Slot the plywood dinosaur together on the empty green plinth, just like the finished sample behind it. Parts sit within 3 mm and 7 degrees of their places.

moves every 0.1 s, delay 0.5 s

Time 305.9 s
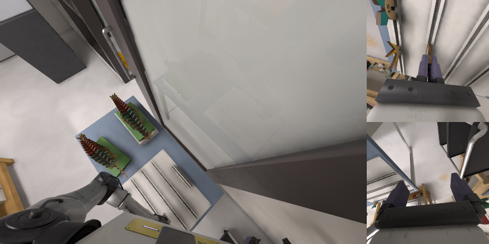C568 R579685169485595472560486421094e567606111 L468730186486598486572520567006e414654238

L501487502
L500478506500498500500
L497471510501495500500e488495511
L488467517502490501500
L480467525504485501500
L474472529504482501500
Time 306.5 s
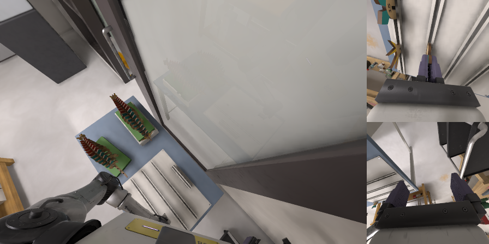C568 R579685169485595472560486421094e567606111 L468728186486598486572520566006e414654238

L473477529504482501500
L473482529504481501500
L473484528504481501500
L472486527504481500500
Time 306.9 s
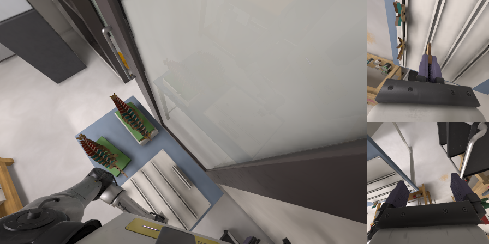C568 R579685169485595472560486421094e567606111 L464714193487598487562518576006e404649243

L473487527504482500500
L472489527503482501500
L473489528503481500500e470469507
L472490528503481500500
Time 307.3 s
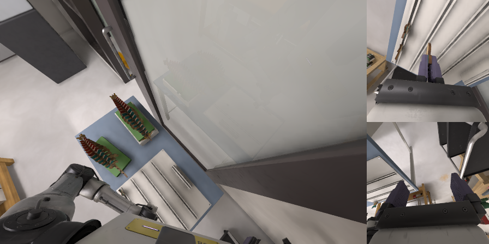C568 R579685169485595472560486421094e567606111 L454706204489599489542515590006e391643246

L472490528503481500500
L473490527503481500500
L473490527503481500500
L472490527503482500500
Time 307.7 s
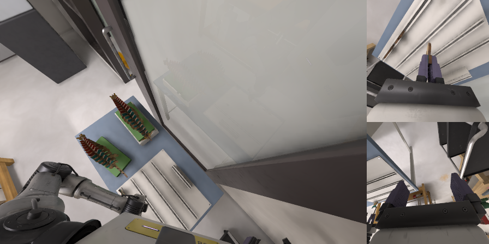C568 R579685169485595472560486421094e567606111 L441700217491599491512510599006e373628249

L472490527503482499500
L472490527503481499500
L472490527502481499500
L473490527502482499500
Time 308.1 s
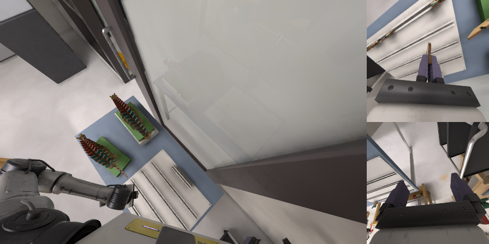C568 R579685169485595472560486421094e567606111 L430696228493600494484505599006e362613250

L472491527502482500500
L473491527502481499500
L473491527502481499500
L472492527502481499500
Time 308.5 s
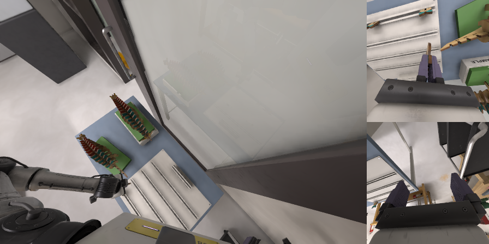C568 R579685169485595472560486421094e567606111 L418691240496600496458502591006e353597249

L473495527502482499500
L477501522502485499500
L484508517501489499500
L492512508500494499500
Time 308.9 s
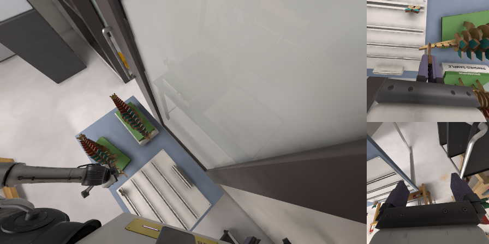C568 R579685169485595472560486421094e567606111 L408688250498600498437501578006e350587249

L498513503500498500500
hold
L500503499
hold
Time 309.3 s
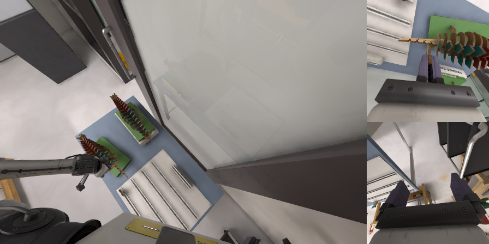C568 R579685169485595472560486421094e567606111 L396688261500600500419500559006e348577248

hold
L500506500498500501508
L500512500497500501500
L500514500498500501500
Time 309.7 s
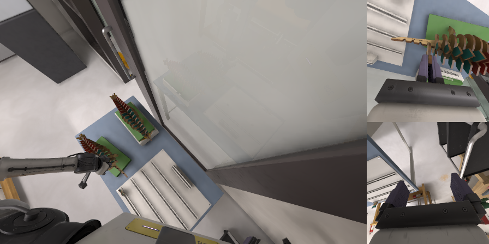C568 R579685169485595472560486421094e567606111 L396691262500600500418500558006e348580248

L499512499
L500512499
L500513500
L500515500
